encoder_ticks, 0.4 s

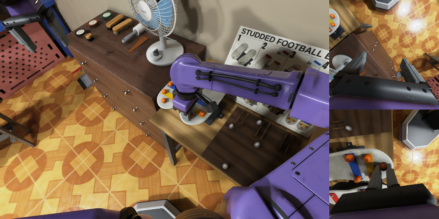R joints 99 72 68 121 -67 -92 28, 424 -287 169, 0 0 -100, -75 67 0, 17. L joints 140 -3 23 62 17 -97 51, 588 100 417, 0 0 -100, 0 100 0, 94. Torso joints 811. Base. Camera 111 -238 681, 56 5 -83, -10 -99 -13
3177,2864,2820,3423,1283,1001,2369,17,3646,2011,2306,2748,2244,950,2629,94,811,0,0,2048

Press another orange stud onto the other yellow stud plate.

3168,2858,2814,3414,1269,1017,2362,0,3640,2009,2306,2739,2246,945,2630,94,811,0,0,2048
